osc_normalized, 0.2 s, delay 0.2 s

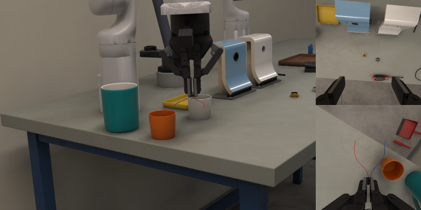R 333 -436 907, 0 0 -100, -91 -42 0, 5. L 376 -5 1077, 0 0 -100, 0 100 0, 85. Camera 824 -1249 1092, -56 79 -23, 82 57 -5

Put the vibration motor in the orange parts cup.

[-0.090, -0.057, -0.045, 0.000, 0.000, 0.000, 0.95, 0.000, -0.001, 0.000, 0.000, 0.000, 0.000, -1.00]
